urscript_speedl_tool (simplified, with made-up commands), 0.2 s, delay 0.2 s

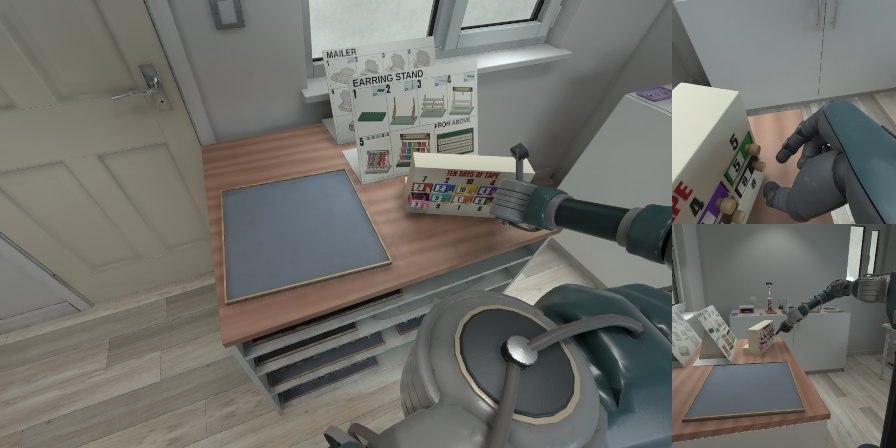R 443 517 522, 6 77 64, 100 0 -9, 12, tips 15 26 124, 16 62 124, 6 44 74, -10 40 66, -21 39 59. Base. Head -50 48. Camera 1421, 0 74 67, 100 0 0

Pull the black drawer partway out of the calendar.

speedl(in_tool([-0.001, 0.011, 0.017, 0.00, 0.00, 0.00]), a=5)
rq_move(225)
set_thumb([-0.007, -0.033, 0.010])
set_index([-0.008, 0.047, 0.011])
set_middle([0.000, 0.000, 0.010])
set_ring([0.005, 0.000, 0.005])
set_little([-0.001, -0.002, 0.006])
set_base([0.000, 0.000, 0.00])
set_head([0.00, 0.00])
